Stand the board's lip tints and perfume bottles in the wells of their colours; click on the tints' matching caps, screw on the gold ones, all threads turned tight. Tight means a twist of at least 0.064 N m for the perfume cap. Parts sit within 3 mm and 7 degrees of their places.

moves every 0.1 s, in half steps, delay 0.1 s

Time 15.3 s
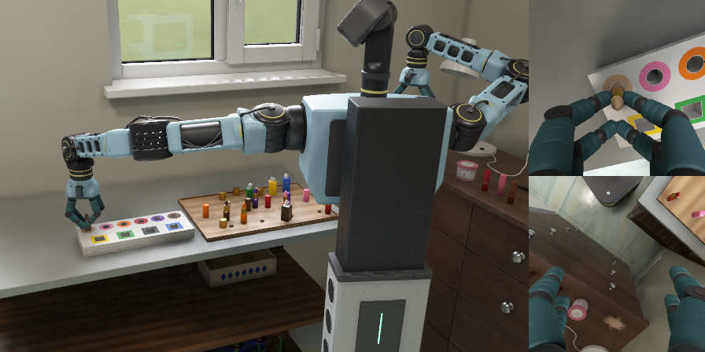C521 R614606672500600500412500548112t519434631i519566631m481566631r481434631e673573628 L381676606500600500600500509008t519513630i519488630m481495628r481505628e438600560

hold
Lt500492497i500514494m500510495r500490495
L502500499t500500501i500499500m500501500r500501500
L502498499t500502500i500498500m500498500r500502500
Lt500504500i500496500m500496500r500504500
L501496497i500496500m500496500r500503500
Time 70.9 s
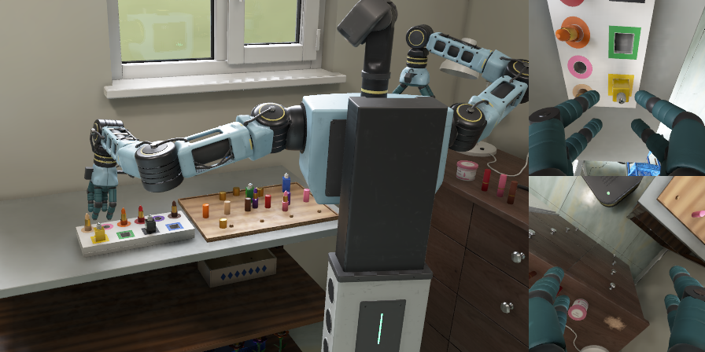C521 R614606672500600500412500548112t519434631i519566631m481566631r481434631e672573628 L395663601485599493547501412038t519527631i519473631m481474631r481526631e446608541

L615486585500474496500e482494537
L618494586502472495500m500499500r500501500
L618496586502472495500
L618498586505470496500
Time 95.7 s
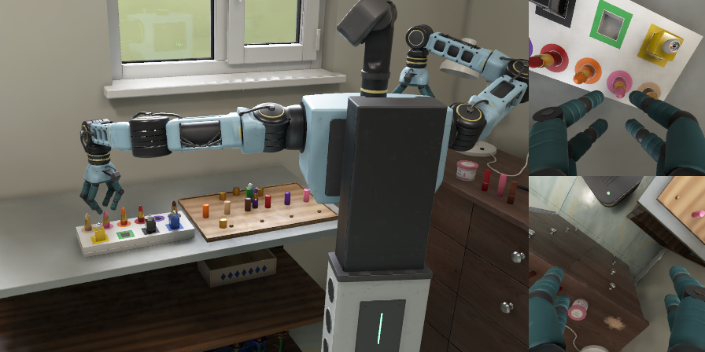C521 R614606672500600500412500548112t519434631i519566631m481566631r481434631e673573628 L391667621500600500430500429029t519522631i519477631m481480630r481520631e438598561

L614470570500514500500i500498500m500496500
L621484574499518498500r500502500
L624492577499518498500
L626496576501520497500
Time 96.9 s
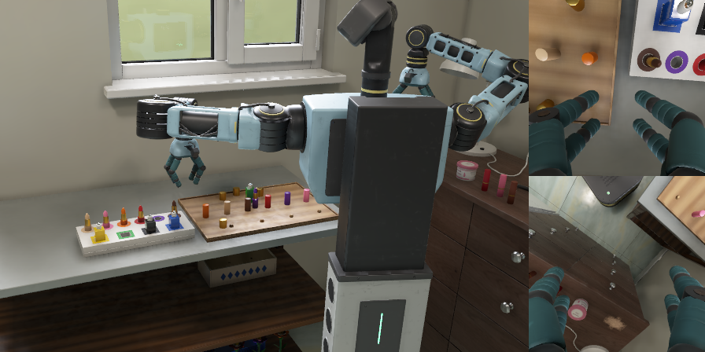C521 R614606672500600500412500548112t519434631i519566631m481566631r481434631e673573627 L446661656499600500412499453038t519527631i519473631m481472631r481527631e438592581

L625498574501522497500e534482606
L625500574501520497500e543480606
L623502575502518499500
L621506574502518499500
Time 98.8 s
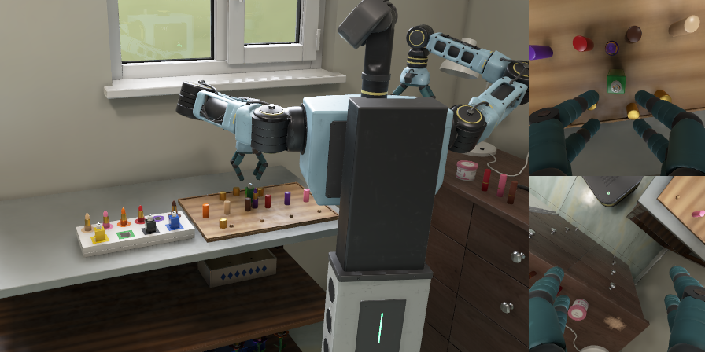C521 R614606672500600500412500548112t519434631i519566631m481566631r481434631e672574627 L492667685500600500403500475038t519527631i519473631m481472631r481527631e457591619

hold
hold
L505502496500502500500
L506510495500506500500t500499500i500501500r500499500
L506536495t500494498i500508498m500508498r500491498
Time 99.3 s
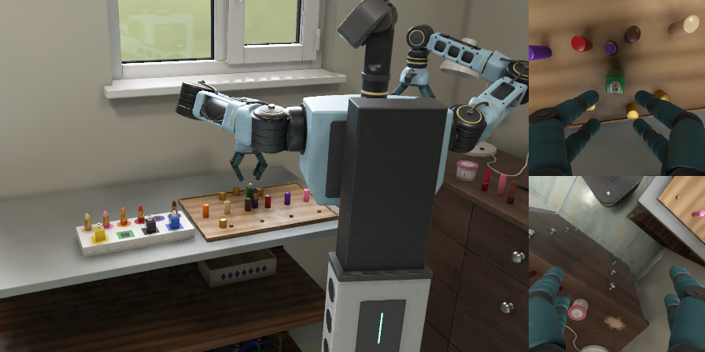C521 R614606672500600500412500548112t519434631i519566631m481566631r481434631e672574627 L492667684500600500403500475038t519527631i519473631m481472631r481527631e457591619

L504558494t500495500i500505500m500505500r500495500
L502558495t500488500i500512500m500511500r500488500e510518513
L501544497t500490501i500510501m500510501e511514510
L499524498t500496499i500507498m500506499r500493498
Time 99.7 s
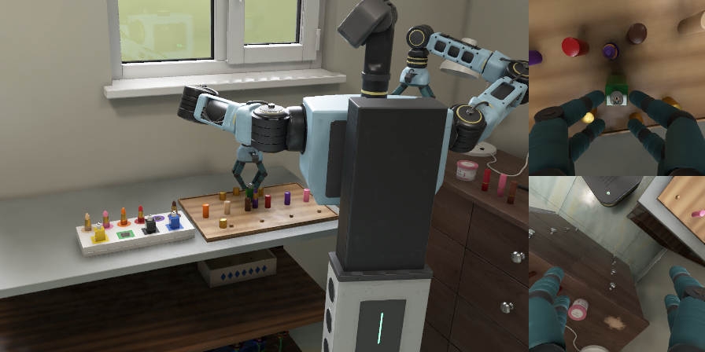C521 R614606672500600500412500548112t519434631i519566631m481566631r481434631e673573627 L492676684500600500403500477022t519518632i519480632m481482631r481517631e458594621

Lt500490495i500518492m500515494r500484493
Lt500482491i500529485m500524487r500476486
Lt500481491i500530484m500523487r500477487
Lt500479491i500532484m500518490r500483490
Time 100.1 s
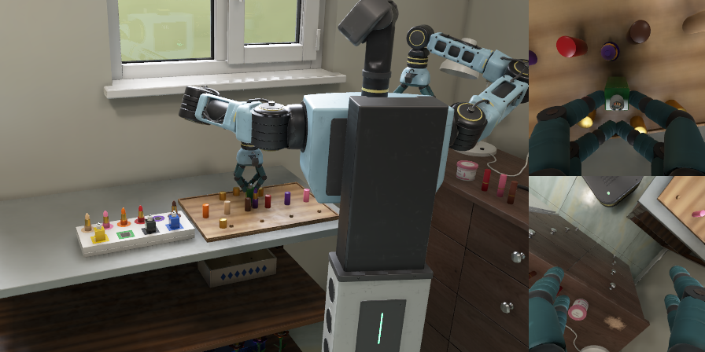C521 R614606672500600500412500548112t519434631i519566631m481566631r481434631e673573627 L492677684500600500403500478019t519518630i519482630m481494626r481505626e458594621

Lm500517491
L499496498
L499464498
L498424496
L494390492
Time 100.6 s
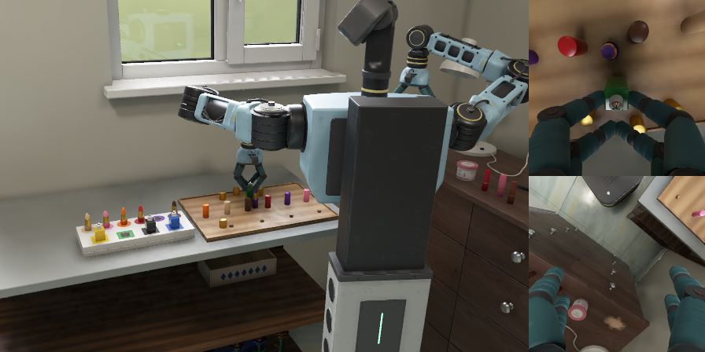C521 R614607672500600499412500548112t519434631i519566631m481566631r481434631e673573627 L492673684500600500403500478020t519517630i519482631m481494627r481505626e457593620

L482378480500498500500
L455396457e460458448
L427422435500496500500
L408452417498494501500
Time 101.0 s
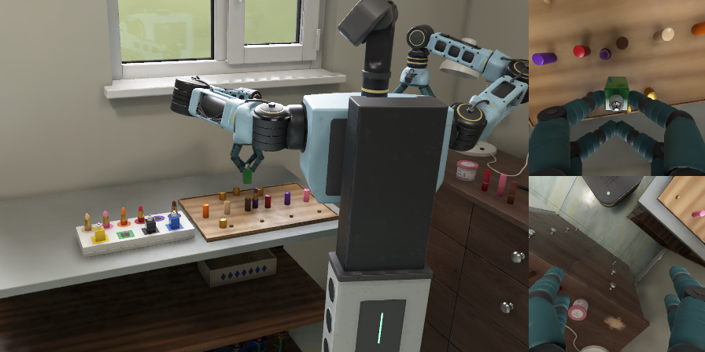C521 R614607672500600499412500548112t519434631i519566631m481566631r481434631e673573627 L486656679500600501403500476020t519517630i519482631m481494627r481505626e451586612

L397472407498494501500
L393486402498492501500
L392494401497492499500
L392498401497492499500
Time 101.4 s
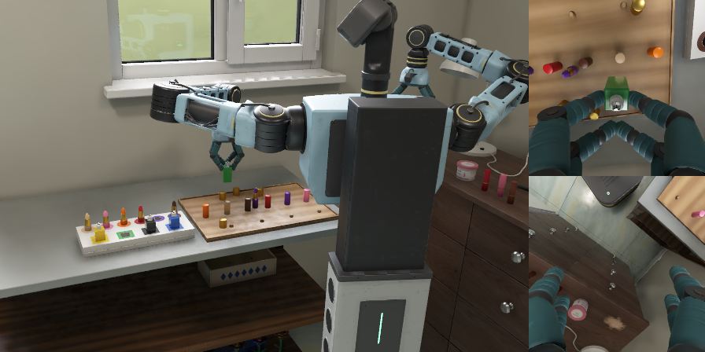C521 R614606672500600499412500548112t519434631i519566631m481566631r481434631e673573627 L472653666500600501404500473019t519517630i519482631m481494627r481505626e443587598

L392500401498492501500
L392500401498492501500
L392500401498490501500
L392500401498490501500
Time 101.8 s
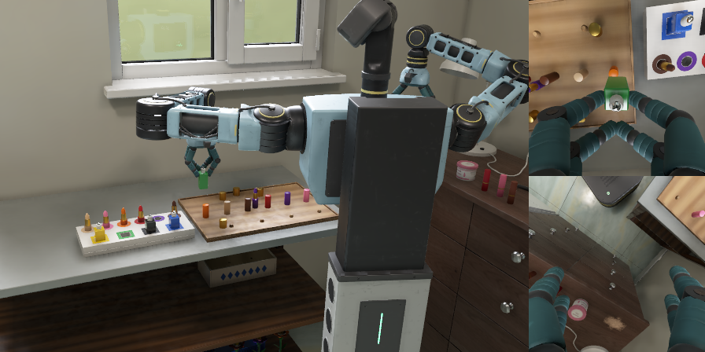C521 R614606672500600499412500548112t519434631i519566631m481566631r481434631e673573627 L454653651500600501405500469019t519517630i519482631m481494627r481505626e437592578

L392500401498490501500
L392500401498492501500
L392500401498492501500e518532412
L389500400499492503500e522532419
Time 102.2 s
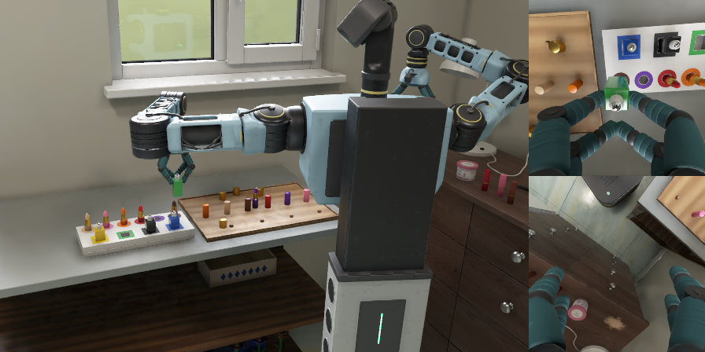C521 R614606672500600500412500548112t519434631i519566631m481566631r481434631e672573628 L437653636501600501407501464019t519517630i519482631m481494627r481505626e438597561

L392500401499492503500e524532429
L392506401498492501500
L394516402498492501500
L406536412
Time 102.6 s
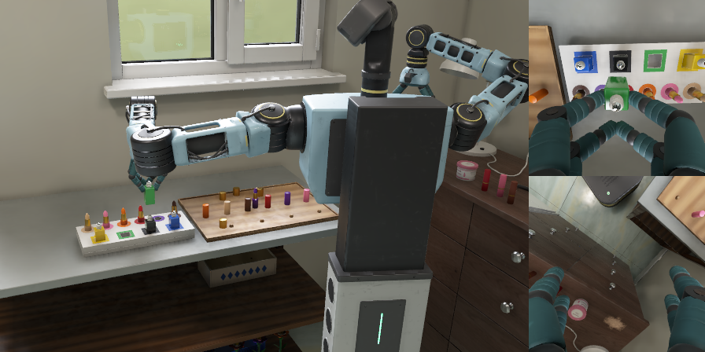C521 R614606672500600500412500548112t519434631i519566631m481566631r481434631e673573628 L417653619501600501408501460019t519517630i519482631m481494627r481505626e442603546

L421556425
L448570449499496503500
L470574470
L489560485e500504500
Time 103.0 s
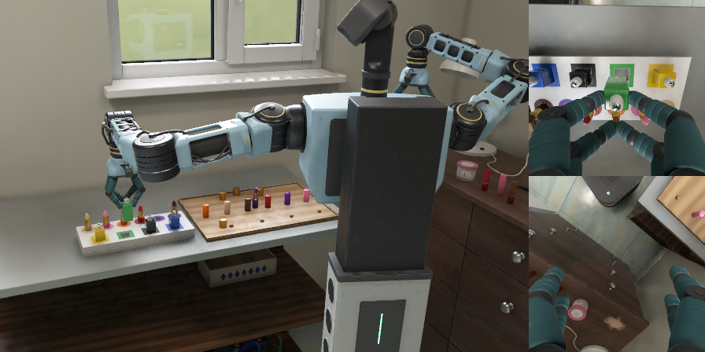C521 R614606672500600500412500548112t519434631i519566631m481566631r481434631e673573628 L407662610500600500409501458019t519517630i519482631m481494627r481505626e444604543

L497542493e499506503
L501522497e499504503
L504510498e499504503
hold
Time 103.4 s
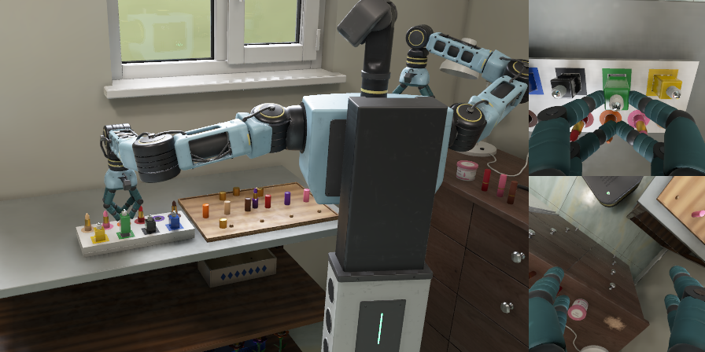C521 R614606672500600500412500548112t519434631i519566631m481566631r481434631e672573628 L406669609500600500409500458019t519517630i519482631m481494627r481505626e444604543

hold
L501498497
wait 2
L502502499
L502506499500502500500t500480492i500532483
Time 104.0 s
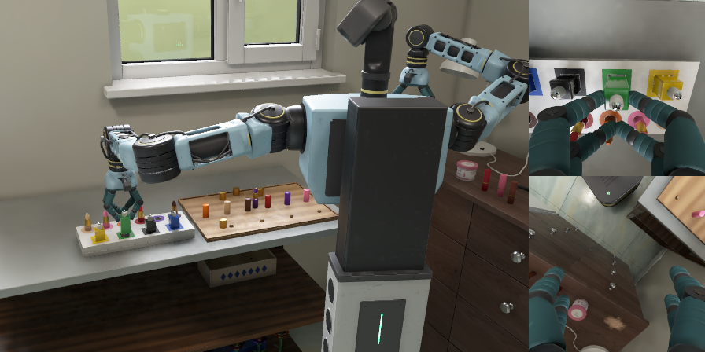C521 R614606672500600500412500548112t519434631i519566631m481566631r481434631e672573628 L406669609500600500409500458019t519517630i519482631m481494627r481505626e444605543

L502510499
L502512499
L501514497
L501514497
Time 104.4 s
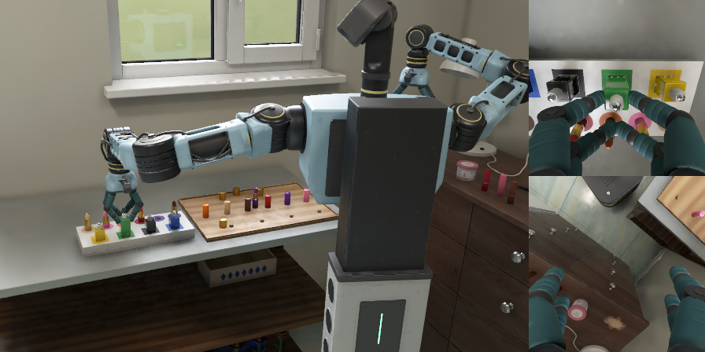C521 R614606672500600500412500548112t519434631i519566631m481566631r481434631e672573628 L406672609500600500409500458019t519517630i519482631m481494627r481505626e444604543

L501512497
L502512499
L502512499
L504512498
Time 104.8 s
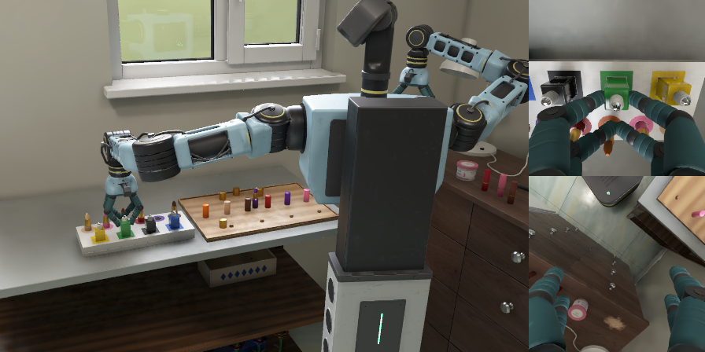C521 R614606672500600500412500548112t519434631i519566631m481566631r481434631e672573628 L406674609500600500409500458019t519517630i519482631m481494627r481505626e444604543

L503512496
L501512497
hold
L502504499
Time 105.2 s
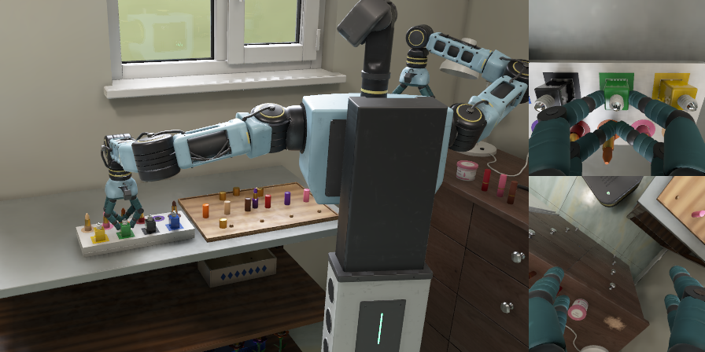C521 R614606672500600500412500548112t519434631i519566631m481566631r481434631e672573628 L406676609500600500409500458019t519517630i519482631m481494627r481505626e444604544

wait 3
Lt500490497i500518493m500509496r500491496
L501500497t500499500i500499500m500499500r500499500
L501498497t500502500i500498500m500498500r500502500
Lt500504500i500496500m500496500r500504500
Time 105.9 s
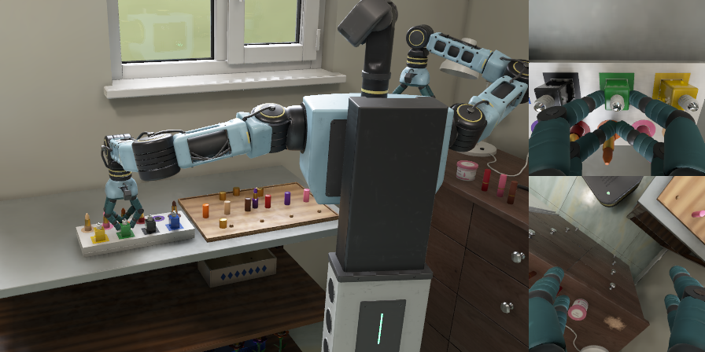C521 R614606672500600500412500548112t519434631i519566631m481566631r481434631e672573628 L406676609500600500409500458022t519519631i519480631m481493627r481506627e443604544

L502496499t500507500i500494500m500489502r500512502
L504486498t500507500i500493500m500487503r500514503
L507456501t500503500i500497500m500487503r500513503
L517426508500502500500t500499500m500494502r500507503e505502491
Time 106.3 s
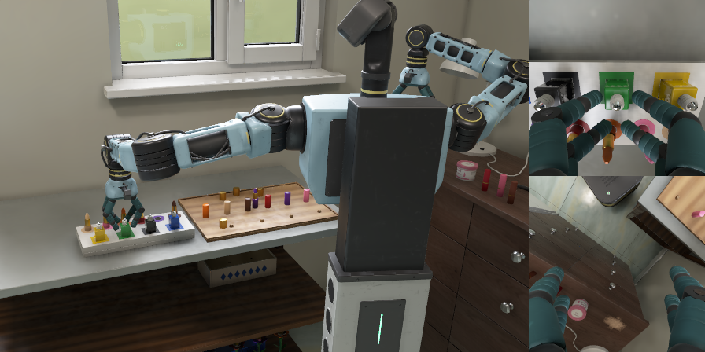C521 R614606672500600500412500548112t519434631i519566631m481566631r481434631e672573628 L406675609500600500409500458034t519525631i519475631m481484629r481515628e444604544

L545418530500508500500t500494499i500510498m500506499r500495500
L575430551500512500500t500496500i500504500m500499501r500501501
L601454570500518500500t500494499i500510498m500509498r500491498
L614472579500522500500t500500501i500499501m500496501r500504501
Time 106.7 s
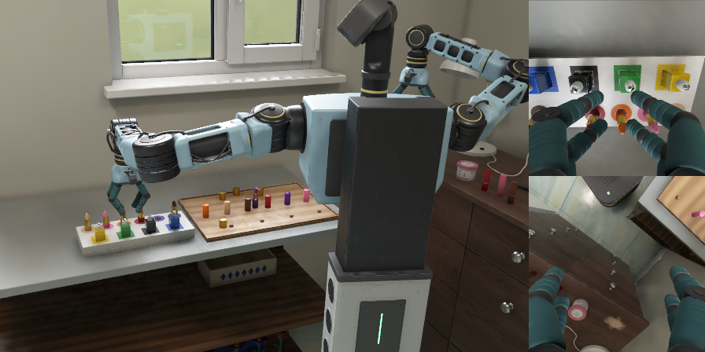C521 R614606672500600500412500548112t519434631i519566631m481566631r481434631e672573628 L414663614499600500407499462026t519522630i519479630m481481630r481518630e443603544

L620486581499526498500e480488547
L622494582499528498500e477486564
L622498582501530497500
L622498582501530497500
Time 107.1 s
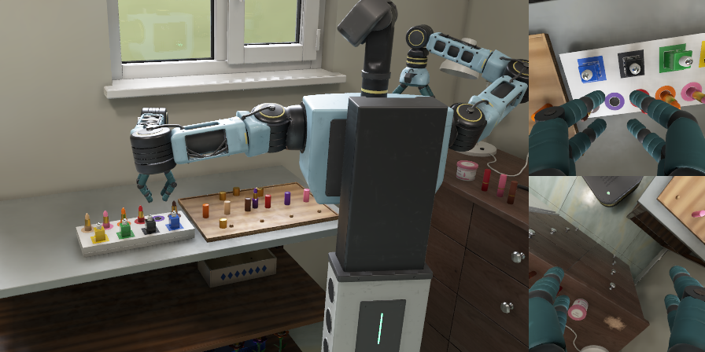C521 R614606672500600500412500548112t519434631i519566631m481566631r481434631e672573628 L432661627499600500403499476027t519522631i519479631m481479631r481521631e440601553

L624498581501532497500
L625500583502532499500
L624500581502534499500
L624500581501534497500
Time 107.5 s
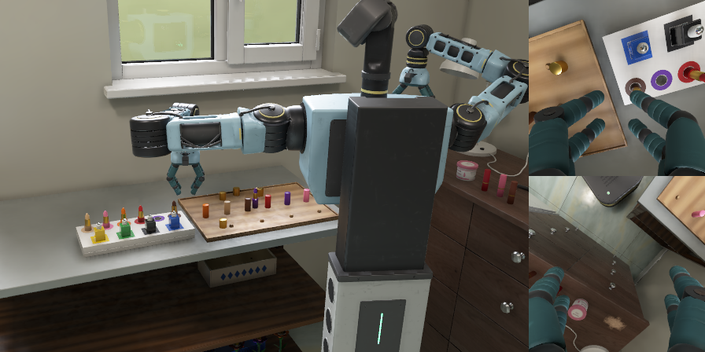C521 R614606672500600500412500548112t519434631i519566631m481566631r481434631e672573628 L449661639499600500400499490027t519522631i519479631m481478631r481522631e437597564

L624500581501532497500e512462629
L624500581499532498500e522458633
L624500581502530499500
L622500582502528499500
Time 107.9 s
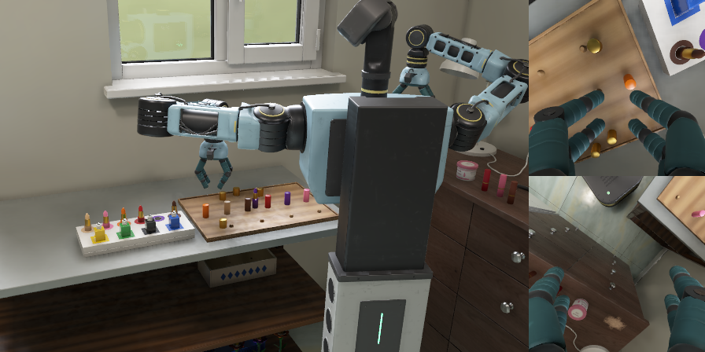C521 R614606672500600500412500548112t519434631i519566631m481566631r481434631e672573627 L471661654499600499401500511027t519522631i519478631m481478631r481522631e440589590

L621504580502526499500
L618512577502524499500
L602520567501520497500
L583524554501514497500
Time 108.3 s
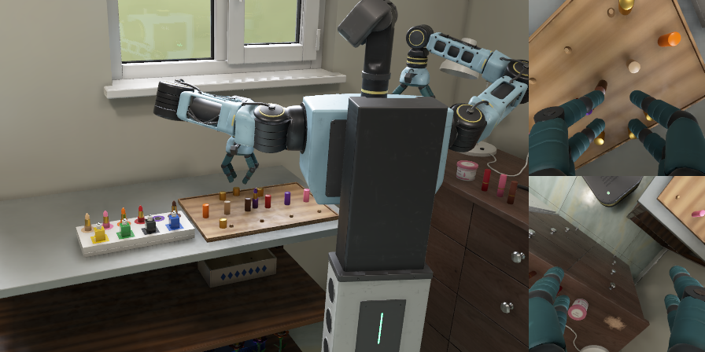C521 R614606672500600500412500548112t519434631i519566631m481566631r481434631e672573627 L487662666499600499403499523027t519522631i519478631m481478631r481522631e446587605

L556524535502510499500
L534522521
L518516509
hold
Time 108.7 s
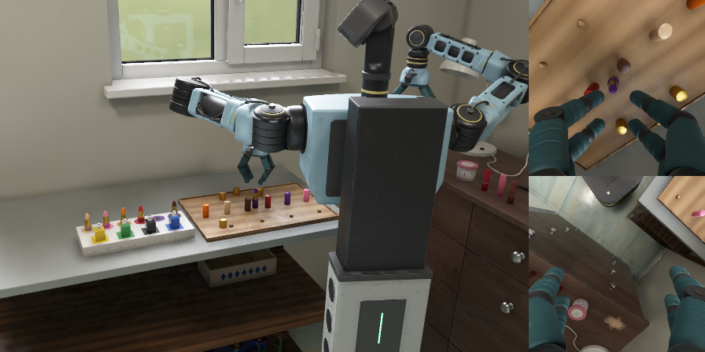C521 R614606672500600500412500548112t519434631i519566631m481566631r481434631e673573627 L498666673499600499405499530027t519522631i519478631m481478631r481522631e453588615

hold
hold
hold
L500532496t500497499i500504499m500503499r500497499e506508508
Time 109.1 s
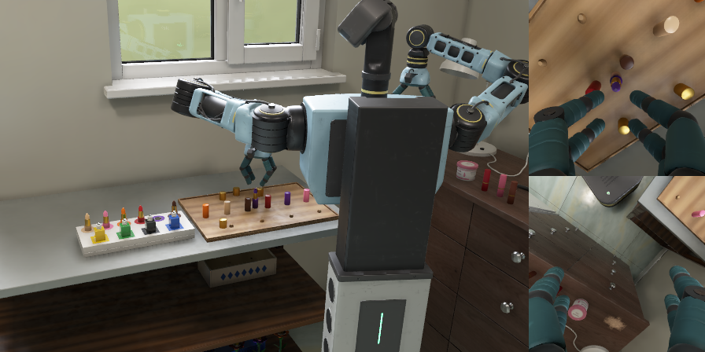C521 R614606672500600500412500548112t519434631i519566631m481566631r481434631e673573627 L499667674499600500405499530027t519522631i519478631m481478631r481522631e454588616

L502562495t500492498i500511497m500511497r500489497e507518510
L502566495t500490500i500510500m500510500r500490500e511524515
L500548496t500497500i500505499m500505499r500495499e506520508
L501526497t500491497i500514495m500514495r500486495e504510505
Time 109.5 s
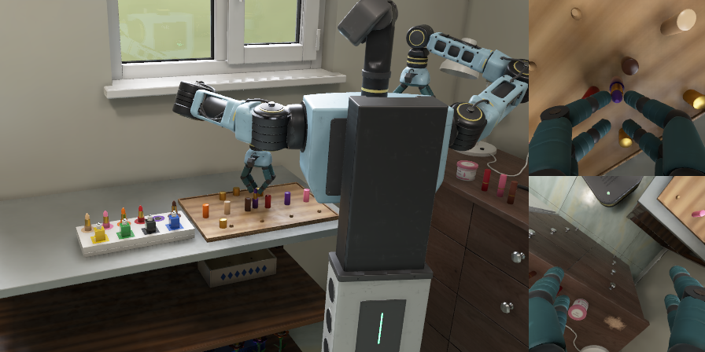C521 R614606672500600500412500548112t519434631i519566631m481566631r481434631e673573627 L499676673499600500405500530011t519514631i519487630m481487630r481513630e455591618

Lt500501500i500498501m500502501r500498501
Lt500502501
Lt500499500i500502500m500498502r500502502
Lt500491496i500515494m500510495r500490495
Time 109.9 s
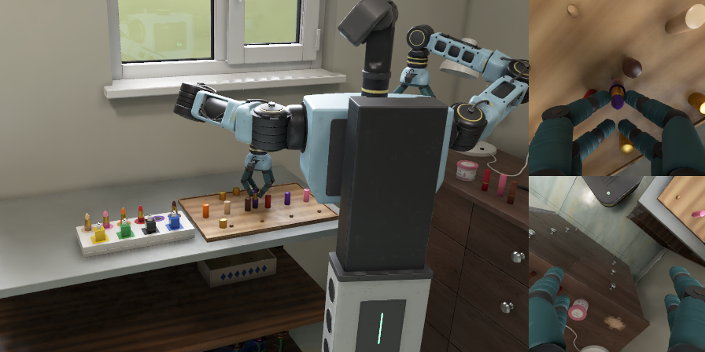C521 R614606672500600500412500548112t519434631i519566631m481566631r481434631e673573627 L499677673499600500405499530013t519515631i519486631m481490630r481510630e456592618

L499498498t500482492i500526487m500522488r500478488
Lt500482492i500526486m500522487r500478487
hold
hold
Li500526486
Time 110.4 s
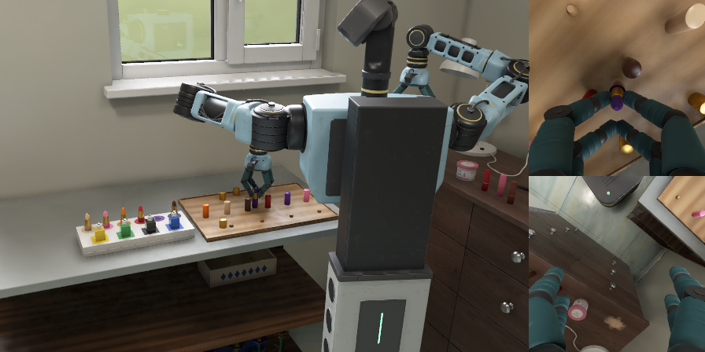C521 R614606672500600500412500548112t519434631i519566631m481566631r481434631e673573627 L499677673499600500405499530008t519512630i519488630m481495628r481505628e455592618

L499492498
L499460498
L498422496
L481394487500494500500
L459386477500488500500e466458450
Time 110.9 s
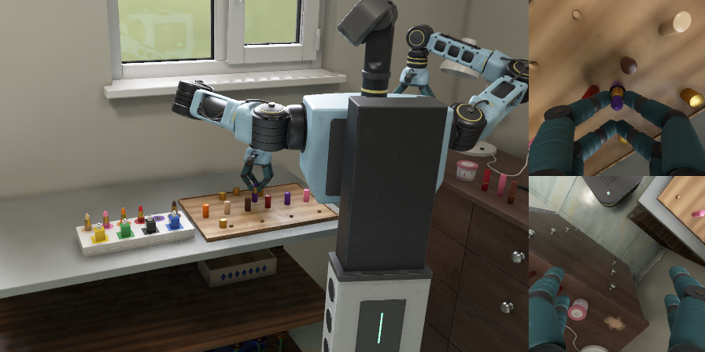C521 R614606672500600499412500548112t519434631i519566631m481566631r481434631e673573627 L499670673499600500405499530008t519512630i519488630m481495628r481505628e454590617

L428400463500476500500
L405422452500466500500
L388448444499458498500
L382470441497452499500
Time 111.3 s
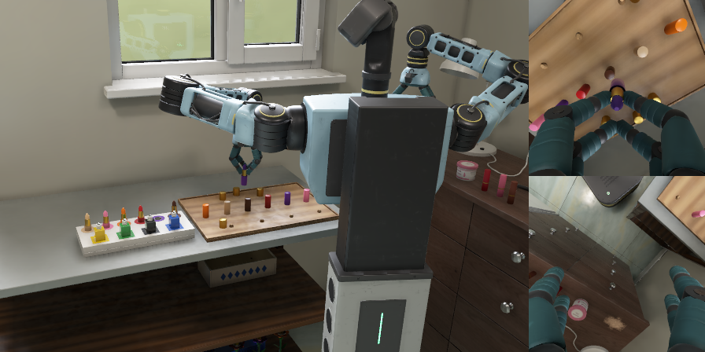C521 R614606672500600500412500548112t519434631i519566631m481566631r481434631e673573627 L485654667500600501401500514008t519512630i519488630m481495628r481505628e445585602

L383486442498450501500
L387496442498448501500
L390498443498448501500
L392500444498448501500
